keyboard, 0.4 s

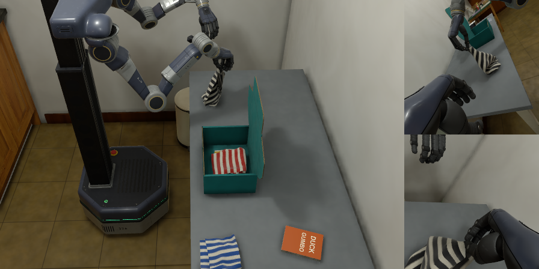R 81 1064 1554, 8 99 9, 69 -12 72, 0, tips 16 44 122, 21 56 125, 4 54 124, -12 51 122, -28 53 109. L 16 1072 1845, 6 98 -17, -36 18 92, 41, tips 14 -18 124, 21 -75 125, 4 -75 125, -13 -76 122, -28 -78 109. Base. Camera 2044, 0 69 72, 100 0 0

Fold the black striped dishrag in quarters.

R> d22 r48 w22 i2 l2
